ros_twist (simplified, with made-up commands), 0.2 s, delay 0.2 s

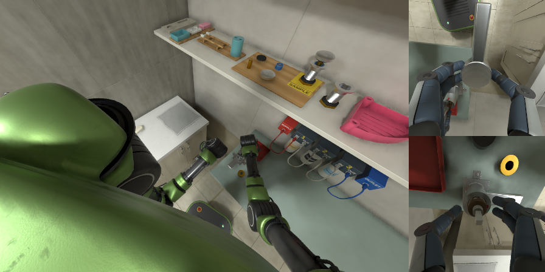R 576 23 119, -6 0 -100, -100 6 6, 55, tips 0 -37 145, 12 36 147, -12 36 147. L 380 194 190, -2 -6 -100, 26 96 -6, 41, tips 0 30 145, 12 -29 146, -12 -27 146. Base. Camera 92 37 976, 45 28 -85, 52 -85 0

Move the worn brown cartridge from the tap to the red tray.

right_twist: {linear: {x: 0.002, y: 0.001, z: 0.001}, angular: {x: 0.00, y: 0.00, z: 0.00}}
right_gripper: {position: 0.051}
right_thumb: {thumb_x: 0.000, thumb_y: 0.021, thumb_z: 0.000}
right_index: {index_x: 0.000, index_y: -0.024, index_z: 0.000}
right_middle: {middle_x: 0.000, middle_y: -0.024, middle_z: 0.000}
left_twist: {linear: {x: 0.000, y: 0.000, z: 0.000}, angular: {x: 0.00, y: 0.00, z: 0.00}}
left_gripper: {position: 0.026}
left_thumb: {thumb_x: 0.000, thumb_y: 0.000, thumb_z: 0.000}
left_index: {index_x: 0.000, index_y: 0.000, index_z: 0.000}
left_middle: {middle_x: 0.000, middle_y: 0.000, middle_z: 0.000}
cmd_vel: {linear: {x: 0.000, y: 0.000}, angular: {z: 0.00}}
